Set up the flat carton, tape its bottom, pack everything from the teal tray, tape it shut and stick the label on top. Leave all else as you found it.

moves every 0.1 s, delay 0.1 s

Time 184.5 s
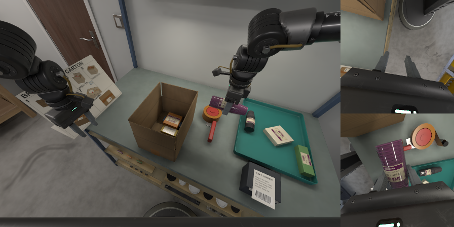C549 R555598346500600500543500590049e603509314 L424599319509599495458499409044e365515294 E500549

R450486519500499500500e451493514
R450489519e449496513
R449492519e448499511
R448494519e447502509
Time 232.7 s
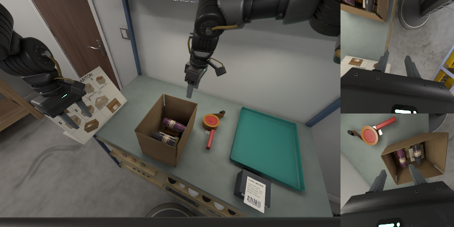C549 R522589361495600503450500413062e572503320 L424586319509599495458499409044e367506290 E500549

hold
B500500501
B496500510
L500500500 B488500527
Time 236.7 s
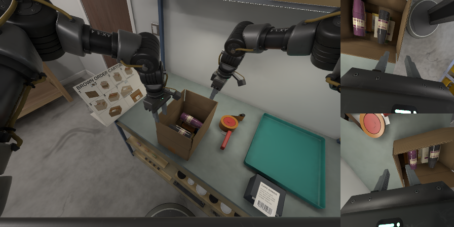C549 R555612381491599506442500418045e590523325 L488612344508599494442500419044e429518327 E500549

hold
L501500500
R500509498 L501509500
R500525496 L500525501
R502535493 L497536504
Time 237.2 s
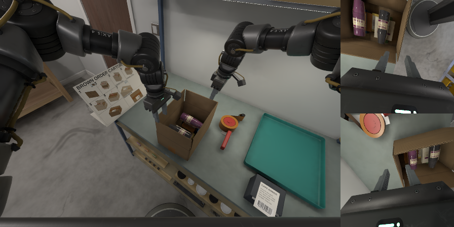C549 R555613381491599506442500418045e590523325 L489613344508599494442500419044e429519327 E500549

R505534491 L494534510
R508524488 L493524513
R508512486 L493512514
R504504484 L496505513
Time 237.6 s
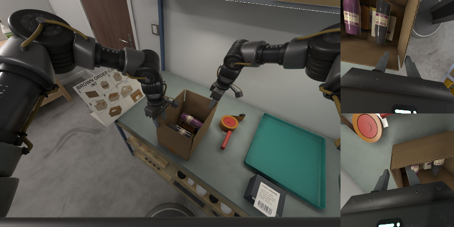C549 R557627376491599506442499418045e596531324 L486626348508599493442499419044e430529329 E500549

R497500485 L502500512
R492500488 L509501512
R487501491e496497501 L516503513
R484503493 L523506513
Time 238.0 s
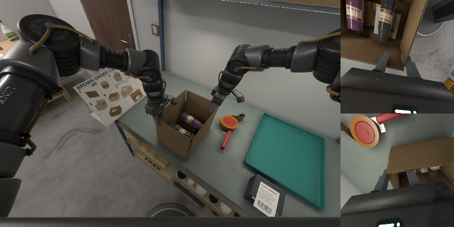C548 R557627372491599506442500418045e598531324 L487627353508599494442500419044e432530331 E500549

R481504493 L528510511
R478506493 L531515508
R476508493 L530520506
R475511492500500501506 L524524505
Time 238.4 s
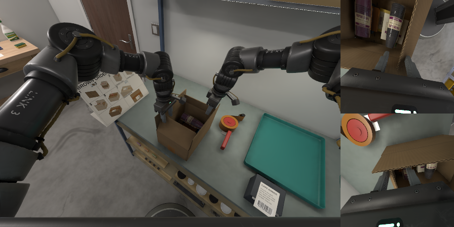C549 R549629369492599506442500418045e594532326 L498632358507599493442499419044e448537331 E500549

R474514490 L517525505
R474516487499500500523 L511525503
R476518484 L507524502
R480520482499499501530e491511504 L503518501
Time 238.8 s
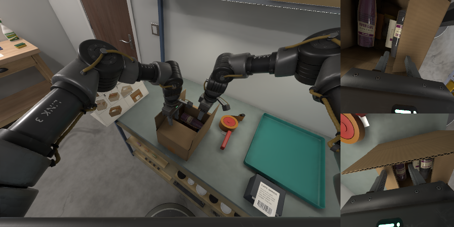C549 R541633365492599506442501419066e589535328 L504640360508600493442499419044e454543330 E500549

R482521480 L502510500
R487518483500500501523
R489517485
R493513491
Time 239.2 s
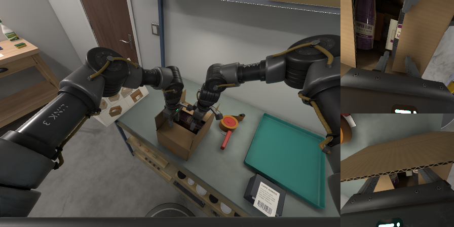C549 R534641358492599507442501419110e586539329 L505644360508599494442500419044e455546330 E500549

R496511495
R498508498
hold
hold
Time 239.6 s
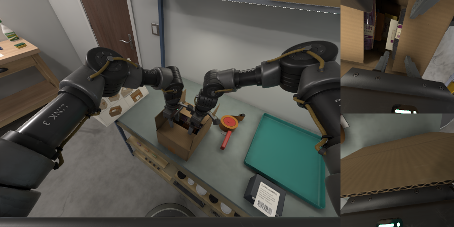C549 R532644356492599507442501419110e585542330 L505644360508599494442500419044e455546330 E500549

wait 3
L499500500
hold
hold
L501480500498496496493e487485503
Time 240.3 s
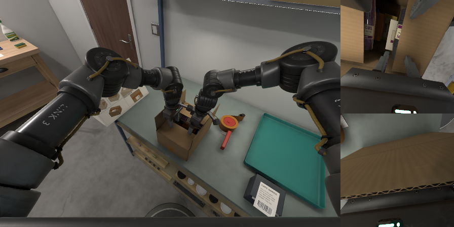C549 R532645356492599506442500419110e585542330 L504645360508599494442500419044e454546330 E500549

L503459500497493491486e472472504
L503446501496489489500
L501447501496487489480
L497449506496486488500
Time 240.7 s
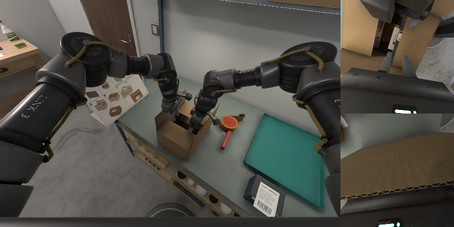C549 R532645356492599506442500419110e585543330 L506626360523597492454503411022e442536331 E500549

L492454512495487488493
L483465522495487488500
L475480531495486489494
L473498537496486489500
